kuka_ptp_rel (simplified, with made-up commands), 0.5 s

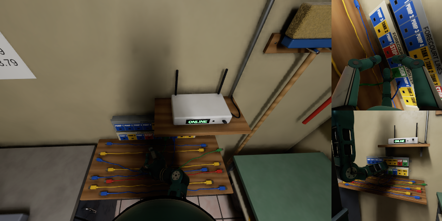R joints 16 -10 101 58 -81 -7, 482 68 999, 89 36 -28, 45 -75 49, 30, tips 0 -24 153, 20 12 153, -21 12 152. Torso joints 834. Base. Camera 110 -2 1733, 68 -2 -73, -3 -100 0

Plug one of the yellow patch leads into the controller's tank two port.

PTP_REL {A1 -13.89, A2 2.11, A3 2.03, A4 -5.84, A5 -9.65, A6 6.58}
GRIP(30.7)
